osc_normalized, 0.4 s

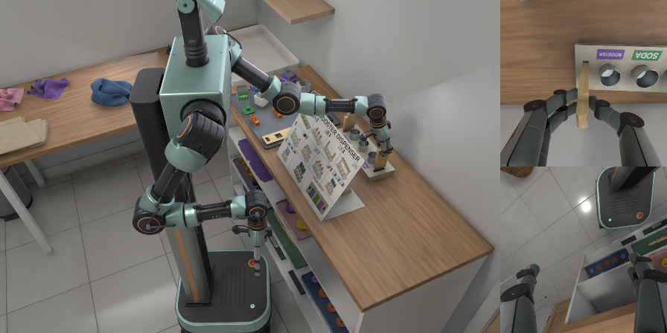R 206 -281 91, 0 -11 -99, 9 99 -11, 126, tips 0 -75 146, 12 74 147, -12 74 147. L 697 159 144, 28 6 -96, -30 95 -3, 8, tips 0 13 145, 12 -13 146, -12 -12 146. Base. Camera 250 -1081 1315, -5 71 -71, 100 1 -6

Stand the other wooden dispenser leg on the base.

[0.000, 0.000, 0.000, 0.000, 0.000, 0.000, -1.00, 0.000, 0.000, 0.000, 0.000, 0.000, 0.000, 0.000, 0.000, 0.000, 0.004, 0.003, -0.057, -0.014, -0.011, -0.014, 1.00, 0.000, 0.000, 0.000, 0.000, 0.000, 0.000, 0.000, 0.000, 0.000, 0.000, 0.000, 0.000]
